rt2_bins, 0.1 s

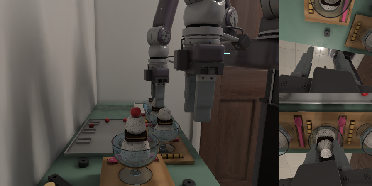R 360 18 118, -1 0 -100, 20 -98 0, 36. L 324 332 172, 1 0 -100, 1 -100 0, 53. Base. Camera 448 701 272, -3 -98 -18, -100 3 1

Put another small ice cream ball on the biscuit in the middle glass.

0 128 128 128 128 128 128 126 128 128 128 128 128 128 112 128 128 128
